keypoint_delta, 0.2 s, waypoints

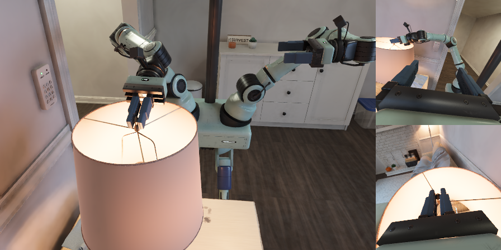R -112 307 546, -13 39 -91, -99 -1 14, 14. L 294 224 835, -99 7 11, 11 -6 99, 94. Camera 1511, 1 50 87, 100 -1 0

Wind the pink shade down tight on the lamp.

R563503467360499547386499580 L500500498500500500500500500
